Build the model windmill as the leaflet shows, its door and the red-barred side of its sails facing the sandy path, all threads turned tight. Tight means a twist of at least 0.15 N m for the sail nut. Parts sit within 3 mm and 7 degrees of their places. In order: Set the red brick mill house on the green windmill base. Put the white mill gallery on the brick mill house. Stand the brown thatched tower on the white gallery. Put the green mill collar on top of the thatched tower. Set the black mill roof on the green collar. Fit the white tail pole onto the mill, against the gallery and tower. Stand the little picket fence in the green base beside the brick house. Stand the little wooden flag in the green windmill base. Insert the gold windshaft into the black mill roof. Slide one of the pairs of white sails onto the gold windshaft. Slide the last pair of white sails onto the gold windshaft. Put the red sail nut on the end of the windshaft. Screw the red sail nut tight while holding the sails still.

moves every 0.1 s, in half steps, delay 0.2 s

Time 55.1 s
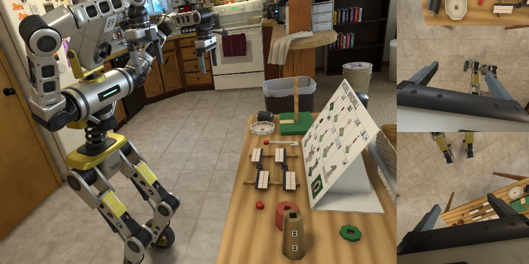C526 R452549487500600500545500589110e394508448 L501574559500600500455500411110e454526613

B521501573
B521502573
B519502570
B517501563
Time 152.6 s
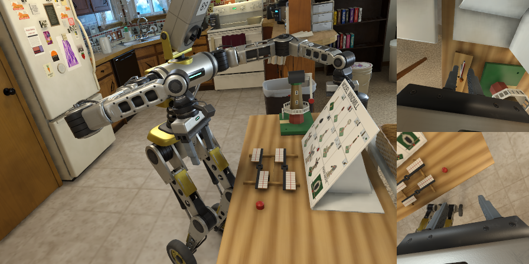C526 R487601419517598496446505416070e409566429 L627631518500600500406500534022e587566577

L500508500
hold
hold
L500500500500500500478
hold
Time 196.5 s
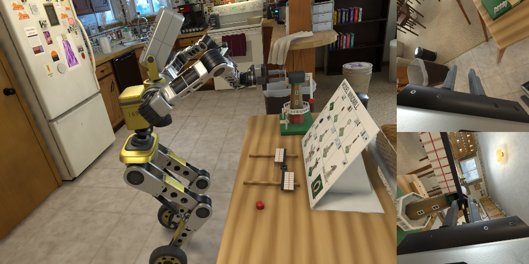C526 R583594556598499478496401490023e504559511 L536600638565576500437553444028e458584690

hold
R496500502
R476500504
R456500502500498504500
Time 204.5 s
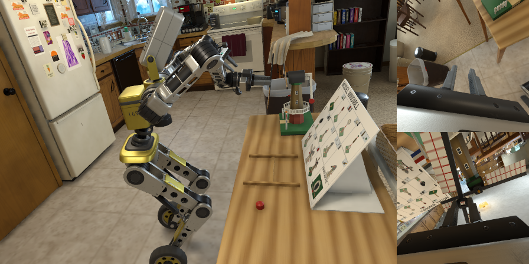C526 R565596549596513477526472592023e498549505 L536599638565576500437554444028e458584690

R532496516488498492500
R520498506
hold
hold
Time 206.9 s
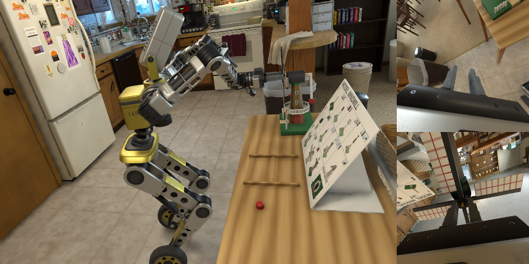C526 R581594556598497478521488597023e502554515 L536600638565576500437553444028e458584690

hold
hold
R502500500500500500519
hold
hold
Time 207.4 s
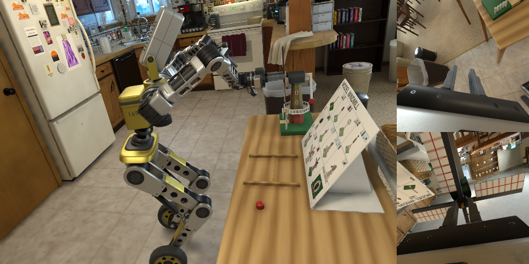C526 R582594556598497478521488597023e502555515 L536600638565576500437553444028e458584690

hold
R488500500
R468502504
R456510486504500506500
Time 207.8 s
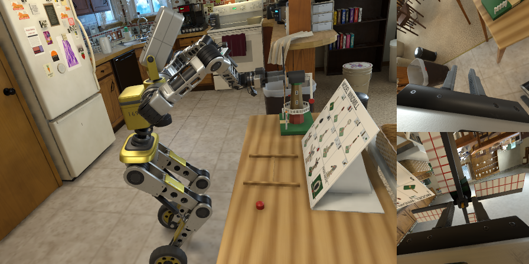C526 R582594556598497478521488597042e502555515 L536600638565576500437553444028e458584690

R457522452508502516500
R465532422512502524500
R469538410514502528500
R471540404514504530500
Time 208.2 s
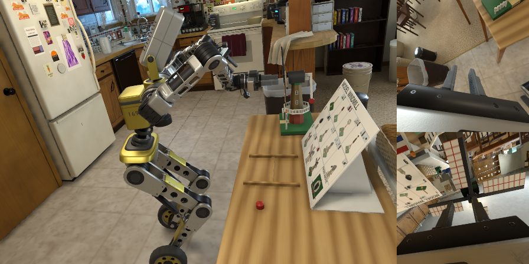C526 R574596552597503478522486597042e500552510 L536600638565576500436553444028e458584690

R471540404514504530500
R469542404514504530500e471512388
R469542404514504530500e467532378
R469540406514504530500e461552372
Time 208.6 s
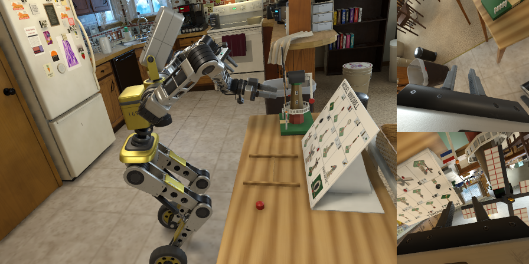C526 R567605532594526478528481594042e495549488 L536600638565576500436553444028e458584690

R469538406514504530500e453568377
R469540404514504530500e441572385
R467540404514504530500e429568401
R467540404514504530500e425566419
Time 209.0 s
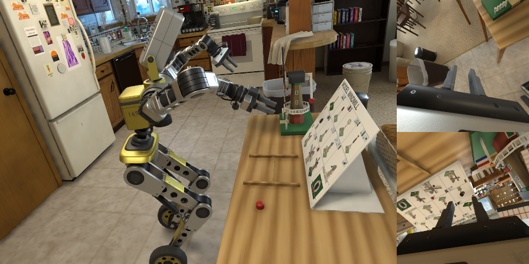C526 R558615509583551480536477591042e486560461 L536600638565576500436553444028e458584690

R467538404512506530500e425562433
R467538404512506530500
R465538404510508530500
R465536404510508532500
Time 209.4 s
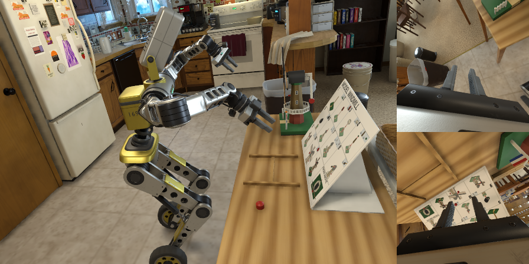C526 R550623488569571484544476587042e470574443 L536600638565576500436553444028e458584690

R465536406510508532500
R465536406508508530503
R465536404508508530500
R465536404508510532500
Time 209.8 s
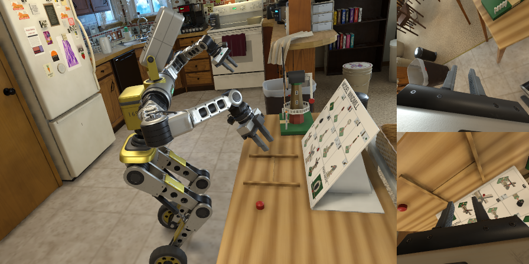C526 R542631468550586488554480582042e455584436 L536600638565576500436553444028e458584690

R463536406508510532500
R463536406508508532500
R463534406508508530500
R465532408508508530500
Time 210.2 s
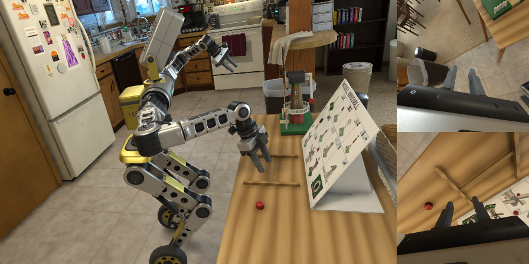C526 R535638450531595492562486577045e449590434 L536600638565576500436553444028e458584690

R467530412508508530500
R471526426506508526500
R477520446504506518500
R486512466502504510500
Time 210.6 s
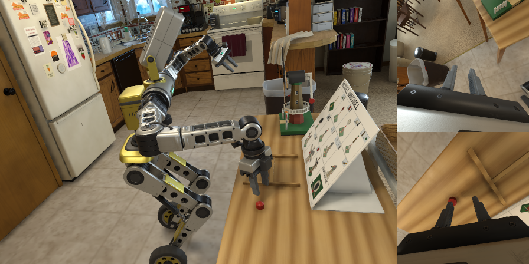C526 R526646428507600499569496572045e450590434 L536600638565576500437553444028e458584690

hold
hold
hold
hold
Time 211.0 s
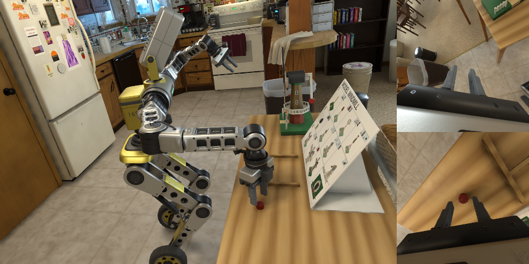C526 R524648422500600501571499571045e452589434 L536600638565576500437553444028e458584690

hold
R502516498
R504530498498502502500
R502534500
R502530502
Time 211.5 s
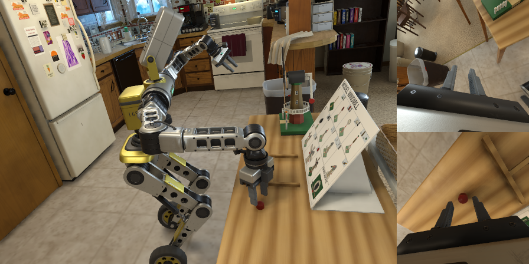C526 R524649422500600500571499571045e453590434 L536600638565576500437553444028e458584690

R500518500
R500508500
hold
hold
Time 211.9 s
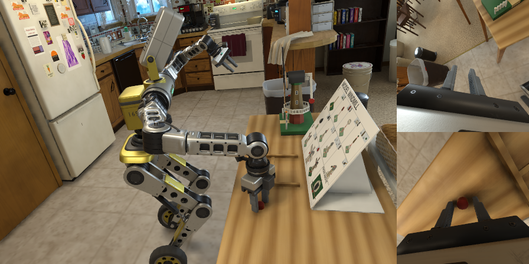C526 R524655422499600500571501570045e454590435 L536600638565576500436553444028e458584690

R500498500500500498473
hold
R500500500500500500500
hold
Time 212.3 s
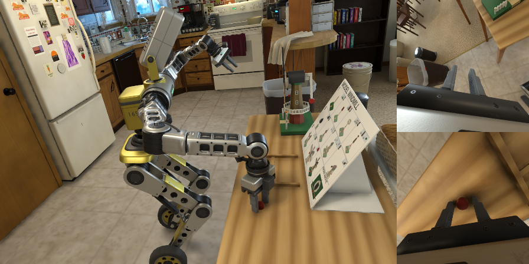C526 R524656422500600500571500570030e454590435 L536600638565576500436553444028e458584690

hold
hold
R502480504500500498500 L508500492500506498503
R504462514500500496500 L518498482502514492505
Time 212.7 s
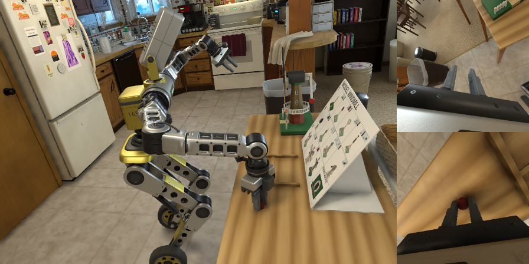C526 R524656422500600500571500570025e454590435 L536600638565576500437553444028e458584690

R514458540498498488500 L528496476504522488500
R525464566494498478500 L536496470504528484504
R531466586494498472500 L540496466504530482500
R533466594494498468500 L540496464504530482504
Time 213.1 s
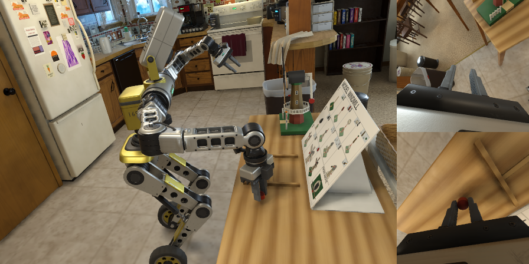C526 R527648428506600498571497571025e452590434 L541599634569572493434559453037e459585690

R533464596494496468500 L540496464504532482500
R533464596494496468500 L538496464504532482503
R533464596494496468500 L538494464502530482500
R533464596494496468500 L538496464502530482504
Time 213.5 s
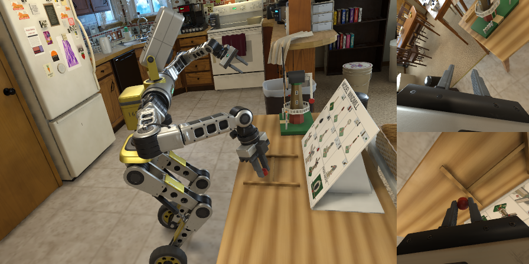C526 R534641448529595492567485573025e448591434 L549598626575563478433569471044e462586689

R533462596494496470500 L538496464504530482500
R535460598494496470500e544472512 L538496464504530480500
R533462596494498468500e550462517 L538494464504528478500
R533462596494498468500e558462523 L536494466504526476504e522502492
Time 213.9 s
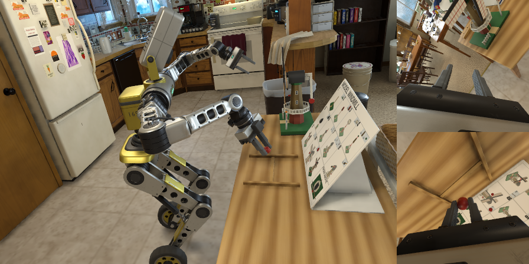C526 R542632469551585488560475576025e453589435 L558597617575553462439578487048e466587688

R531460596494496468500 L536494466504524474500e522498490
R531460596492496468500 L538492466504524472500e524504490
R531460596492498468500 L538494464504522472500
R531460598492498468500 L536494466504522472504
